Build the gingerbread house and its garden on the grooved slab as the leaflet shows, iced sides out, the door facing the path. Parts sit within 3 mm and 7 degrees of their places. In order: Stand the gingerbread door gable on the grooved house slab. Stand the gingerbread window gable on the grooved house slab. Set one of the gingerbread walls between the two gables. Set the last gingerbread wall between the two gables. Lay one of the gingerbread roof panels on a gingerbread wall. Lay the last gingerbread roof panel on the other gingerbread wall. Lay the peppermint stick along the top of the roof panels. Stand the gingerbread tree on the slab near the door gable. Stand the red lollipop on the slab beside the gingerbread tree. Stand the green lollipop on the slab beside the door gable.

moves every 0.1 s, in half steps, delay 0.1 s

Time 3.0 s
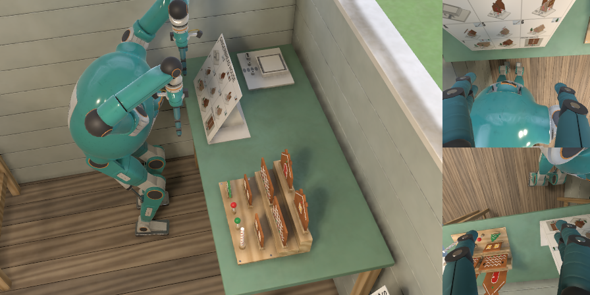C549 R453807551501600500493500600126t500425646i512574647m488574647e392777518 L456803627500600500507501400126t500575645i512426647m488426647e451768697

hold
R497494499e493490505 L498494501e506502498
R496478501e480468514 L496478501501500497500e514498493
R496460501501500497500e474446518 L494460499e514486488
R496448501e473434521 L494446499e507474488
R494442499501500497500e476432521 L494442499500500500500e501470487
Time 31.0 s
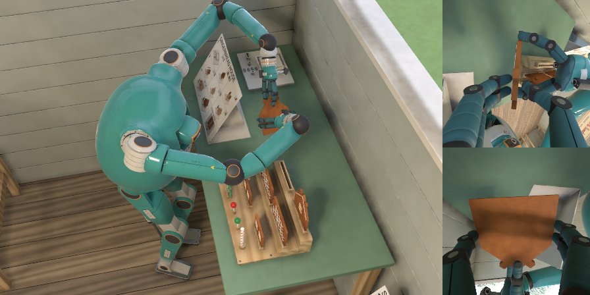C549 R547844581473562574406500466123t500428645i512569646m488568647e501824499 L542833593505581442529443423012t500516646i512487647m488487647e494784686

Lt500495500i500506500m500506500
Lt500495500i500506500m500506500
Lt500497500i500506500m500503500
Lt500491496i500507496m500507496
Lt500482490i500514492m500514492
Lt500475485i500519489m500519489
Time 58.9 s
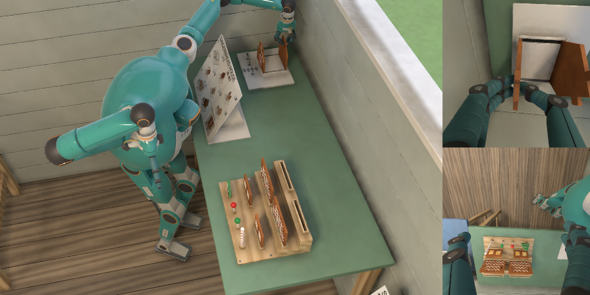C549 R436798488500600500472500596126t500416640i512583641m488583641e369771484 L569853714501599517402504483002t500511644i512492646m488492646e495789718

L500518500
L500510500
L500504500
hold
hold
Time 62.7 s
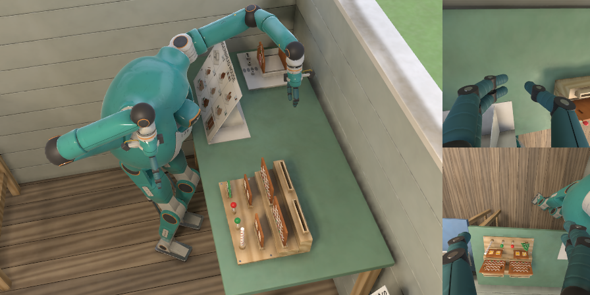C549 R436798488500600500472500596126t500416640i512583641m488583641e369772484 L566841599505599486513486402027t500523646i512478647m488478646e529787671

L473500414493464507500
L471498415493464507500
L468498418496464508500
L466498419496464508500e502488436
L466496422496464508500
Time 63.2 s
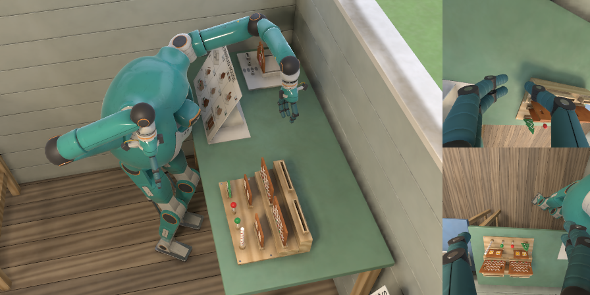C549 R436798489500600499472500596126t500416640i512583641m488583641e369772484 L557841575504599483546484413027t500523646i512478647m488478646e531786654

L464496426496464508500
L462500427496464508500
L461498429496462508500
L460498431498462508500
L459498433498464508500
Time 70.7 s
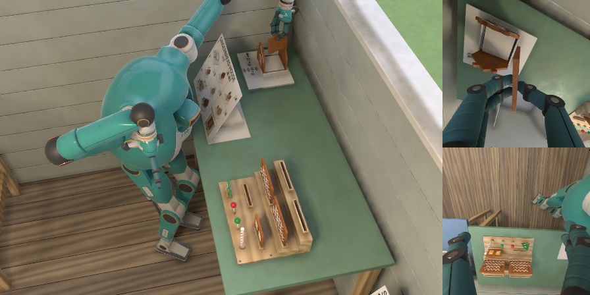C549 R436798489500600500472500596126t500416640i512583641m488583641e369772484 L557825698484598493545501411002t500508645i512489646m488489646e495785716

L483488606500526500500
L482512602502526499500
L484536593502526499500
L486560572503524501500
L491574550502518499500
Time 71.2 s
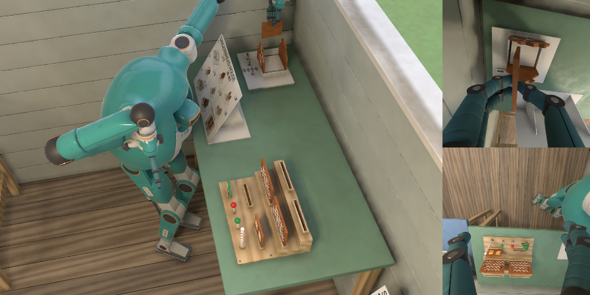C549 R436798489500600500472500596126t500416640i512583641m488583641e369772484 L553831724482598497523501403002t500508645i512489646m488489646e490786720

L494570526500510500500
L497554509500504500500
L500530500
hold
hold
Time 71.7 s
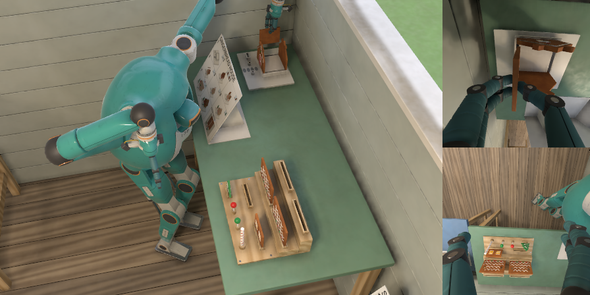C549 R436798489500600500472500596126t500416640i512583641m488583641e369772484 L552843727482598498518501402002t500508645i512490646m488489646e488787721

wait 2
L502502499503500501500
L503502498506502501500
L503502498506502501500
L502504499506502501500
L501506497
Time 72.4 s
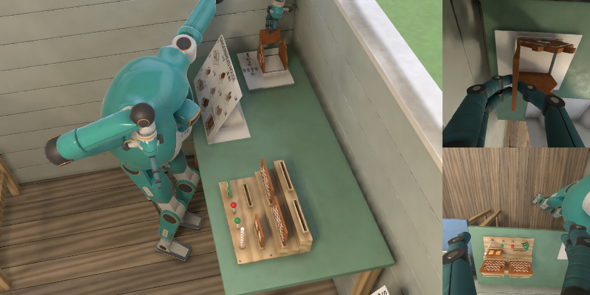C549 R436798488500600500472500596126t500416640i512583641m488583641e369772484 L553843727482598501517504402002t500508645i512489646m488489646e489787721

L501510497503500501500
L500514500i500520490
L500516500
L500520500
L500526500
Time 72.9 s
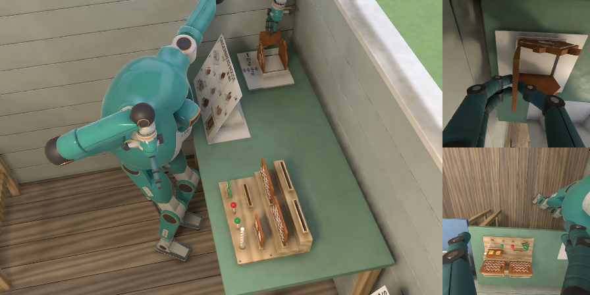C549 R436798489500600500472500596126t500416640i512583641m488583641e369772484 L553847727481598503517506402002t500508645i512490646m488489646e489787721

L500536500
L498546501
L499550503
L501546502
L500526500
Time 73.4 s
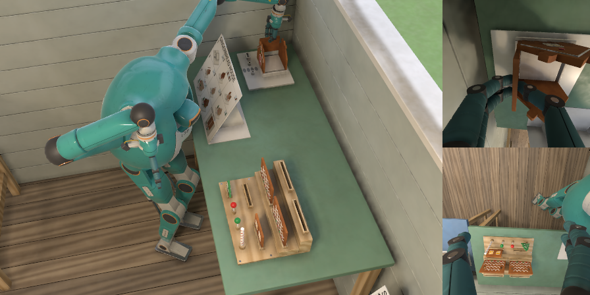C549 R436798489500600500472500596126t500416640i512583641m488583641e369772484 L553858727481598503517506402002t500508645i512490646m488489646e490789721

L500508500
hold
hold
L499504498501500502500
L501510497503500501500
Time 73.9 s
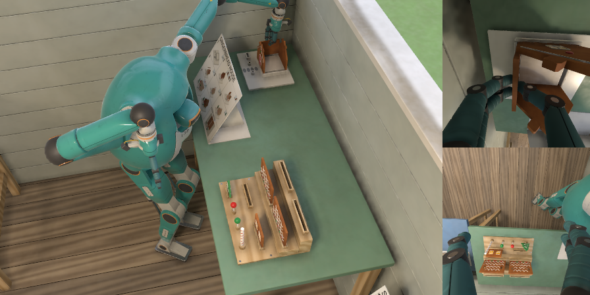C549 R436798489500600500472500596126t500416640i512583641m488583641e369772484 L552861727481598503517507402002t500508645i512490646m488489646e490789720

L501512497
L500512500
L500516500t500478488m500519490
L500518500
L500520500
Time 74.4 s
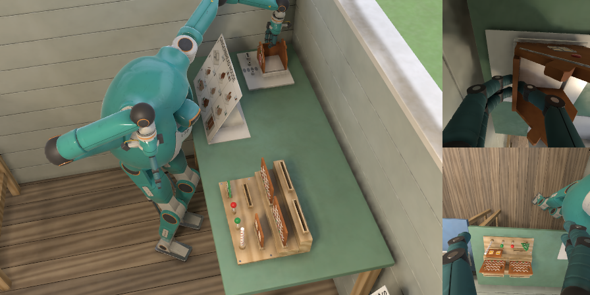C549 R436798489500600500472500596126t500416640i512583641m488583641e369772484 L553865727481598504517507402002t500508645i512490646m488490646e491790720

L498520501
L498514501
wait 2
L500500500t500483491i500515493m500515493
Lt500494498i500505498m500505498
Lt500501500i500499500m500499500
L502496499t500502500i500498500m500498500
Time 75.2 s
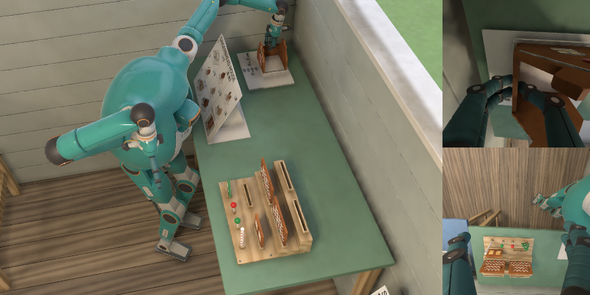C549 R436798488500600500472500596126t500416640i512583641m488583641e369772484 L552868727481598504517507402004t500509645i512489646m488488646e491790720

L504482499t500503500i500497500m500497500
L507464500t500504500i500496500m500496500
L504446499t500512500i500490500m500490500
L503432498i500492500m500492500
L502418499
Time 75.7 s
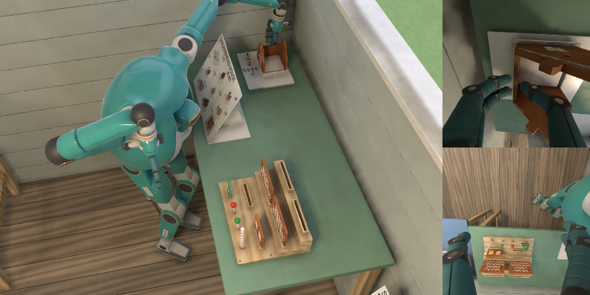C549 R436798489500600500472500596126t500416640i512583641m488583641e369772484 L554857727481598504517507402023t500520646i512480647m488480646e490789720

L500410500
L500420500
L500442500499500503500
L500470500
hold
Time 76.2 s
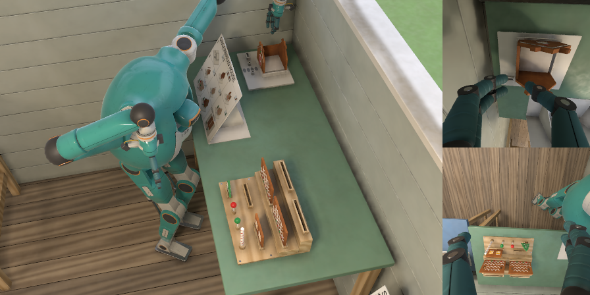C549 R436798488500600500472500596126t500416640i512583641m488583641e369772484 L554839727481598504517507402028t500523645i512478647m488478646e491787720

hold
hold
B500499500
B501495500
B503490500
B504484500
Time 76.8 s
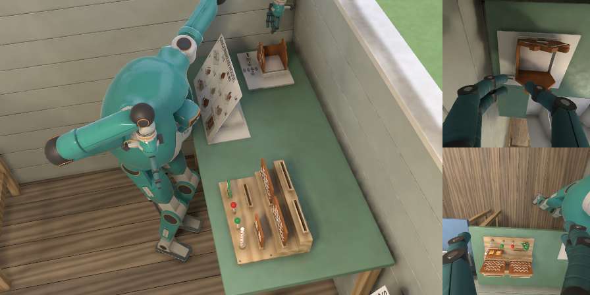C549 R436798487500600499472501596126t500416640i512583641m488583641e369772482 L553839725480598504517507402028t500523645i512478647m488478646e490787717

B505479501
B505475501
B506471501
B507468501
B508466501
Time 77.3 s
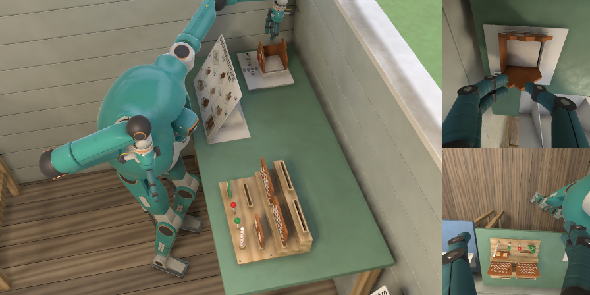C549 R435798472500600499472501596126t500416640i512583641m488583641e367772467 L551839711480598504517507402028t500523646i512478647m488478646e488787703

B508465501
B508464501
B508464501
B508466501
B508468501
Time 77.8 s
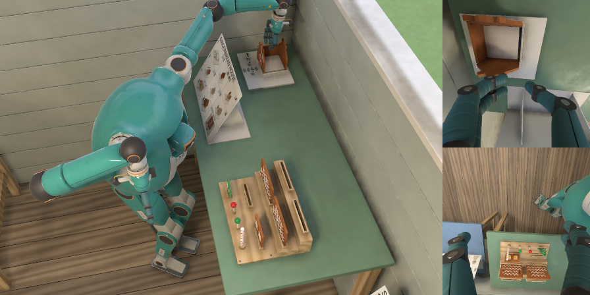C549 R433798452500600500472500596126t500416640i512583641m488583641e366772447 L548839691480598504517507402028t500523645i512478647m488478646e485787684

B507470500
B506473500
B505477501
B504482501
B503488500
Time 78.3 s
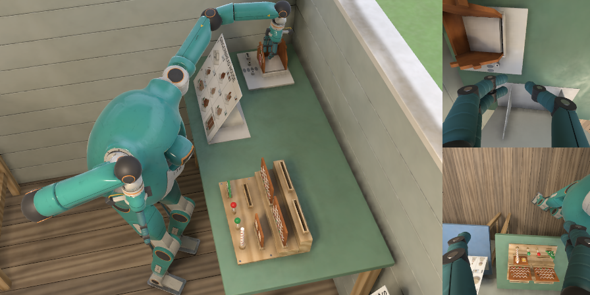C549 R431798437500600500471500596126t500416640i512583641m488583641e364772433 L546838677480598504518508402028t500523646i512478647m488478646e484787670

B502493500
hold
hold
L497500478500494500500
L493500451502490499500
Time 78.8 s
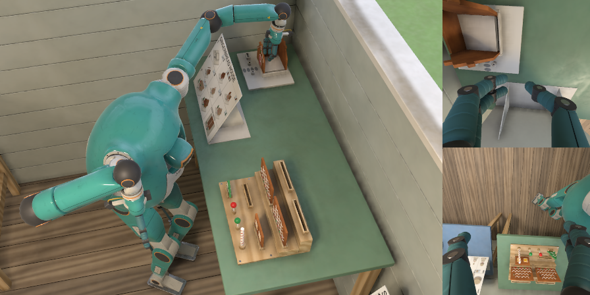C549 R431798436500600500471500596126t500416640i512583641m488583641e364772431 L546839674480598504519507402028t500523645i512478647m488478646e483787668

L492500425502484499500
L492500406501478497500
L489502396501476497500
L487502393501476497500
L488502390501476497500
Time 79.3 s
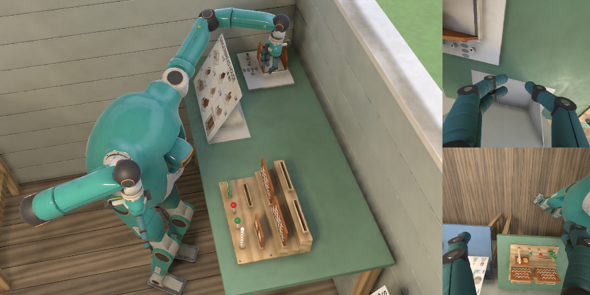C549 R431798436500600500471500596126t500416640i512583641m488583641e364772431 L543839648483598502538509408028t500523645i512478647m488478646e482786668

L488500390501476497500
L489500391502474499500
L489502391500474500500
L489502391499476498500
L489502391501476497500e543500471
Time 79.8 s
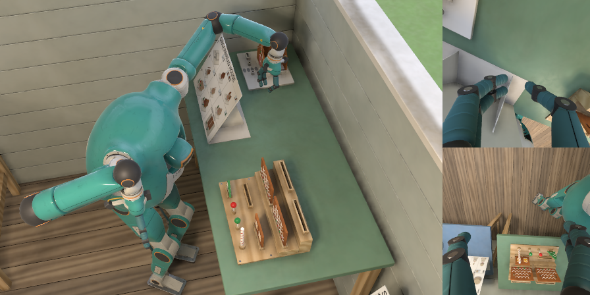C549 R431798436500600500471500596126t500416640i512583641m488583641e364772431 L540840618485599500558509419028t500523645i512478647m488478646e490787664

L489502391502474499500
L488500390501474497500
L488502390501476497500
L489502391501476497500
L489502391502474499500
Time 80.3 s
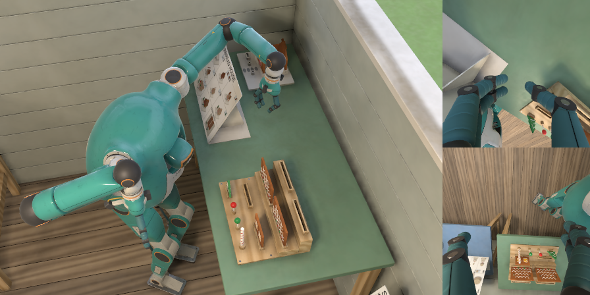C549 R431798436500600499471500596126t500416640i512583641m488583641e364772431 L536840588488599499575508435028t500523645i512478647m488478646e504788652

L487500393502474499500e555496431
L487502393501476497500e550494427
L489500391501476497500e548496421
L489502391501476497500e544496416
L489502391501476497500
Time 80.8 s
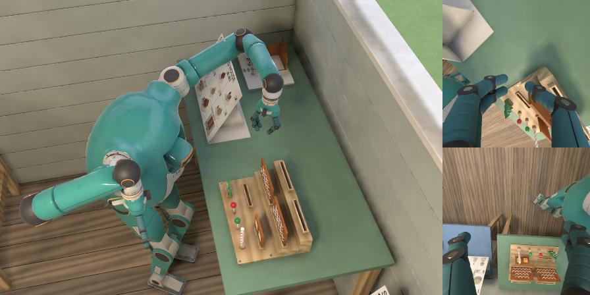C549 R431798436500600500471500596126t500416640i512583641m488583641e364772431 L533841558490600498588508454028t500523645i512478647m488478646e518787631

L489500391501474497500
L489502391502474496500
L488502390502476496500
L488500390501476497500
L489500391501476497500
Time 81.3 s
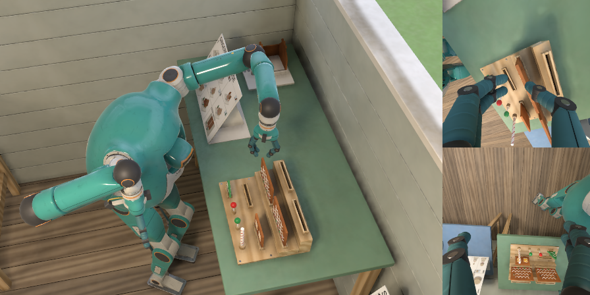C549 R431798436500600499471501596126t500416640i512583641m488583641e364772431 L529841528494600498597506476028t500523645i512478647m488478646e525786603

L487502393501476497500
L487502393501476497500
L489502391502476496500
L489506391502476496500
L489512391499476496500
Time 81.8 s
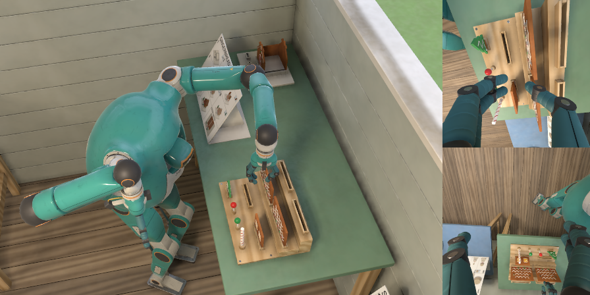C549 R431798436500600499471501596126t500416640i512583641m488583641e364772431 L526842498496600500600504499028t500523645i512478647m488478646e520786572

L488518394499474496500
L490530400501474494500
L493556422501482497500
L495578450499492498500
L500576476
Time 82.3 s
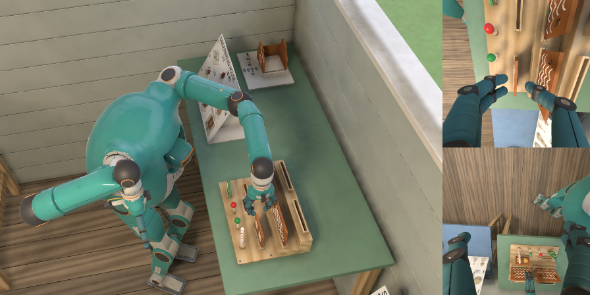C549 R431798436500600500471500596126t500416640i512583641m488583641e364772431 L523854475499600501598501518028t500523645i512478647m488478646e508795548

L502556492
L501530497
L500510500
hold
hold
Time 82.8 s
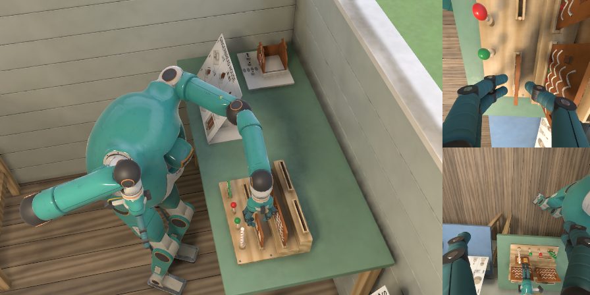C549 R431798436500600500471500596126t500416640i512583641m488583641e364772431 L523862474499600500598501518028t500523645i512478647m488478646e508799546

L503514501t500496500i500504500m500504500
L504528499500498500500t500495500i500505500
L502534499t500495500m500504500
L500532500t500495500i500505500m500504500
L498520501t500495500i500505500m500504500
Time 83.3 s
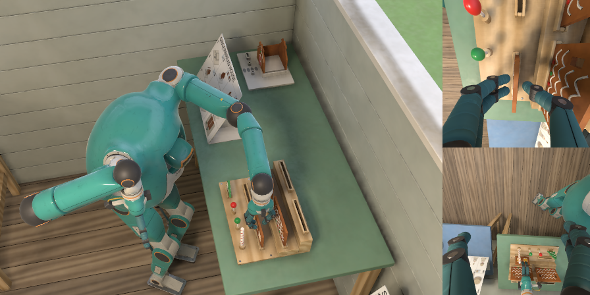C549 R431798436500600500471500596126t500416640i512583641m488583641e364772431 L524868474499600500598501519018t500518645i512483647m488482646e508802546

Lt500495500i500505500m500504500
L500500500t500495500i500505500m500504500
Lt500495500i500505500m500504500
Lt500495500i500505500m500504500
Lt500499500i500501500m500504500
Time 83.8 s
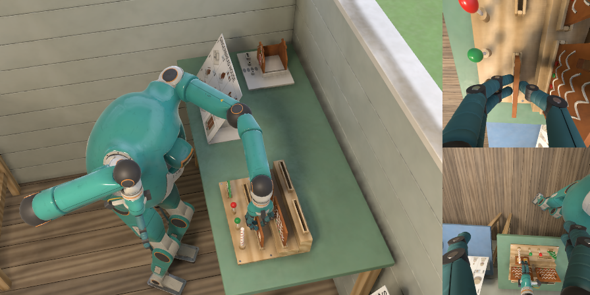C549 R431798436500600500471500596126t500416640i512583641m488583641e364772431 L524869474499600500598501519005t500511646i512489647m488488647e509803546

Lm500505500
Lt500494498i500505498m500503499
Lt500484493i500513495m500509496
L500498500t500475486i500519491m500515492
L500486500t500475485i500520490m500518491
L500470500i500521490m500518491
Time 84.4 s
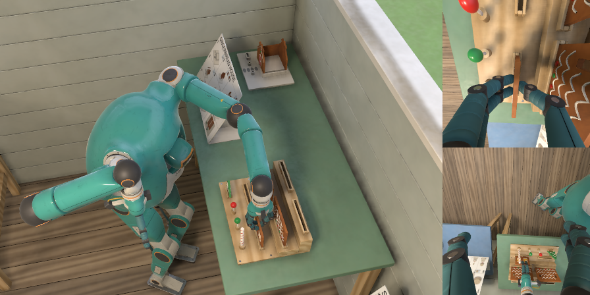C549 R431798436500600500471500596126t500416640i512583641m488583641e364772431 L523869474499600500598501518002t500509645i512490647m488490646e509802546

L500462500t500476486
L499460503
L494462516t500477487
L488464532
L483470560
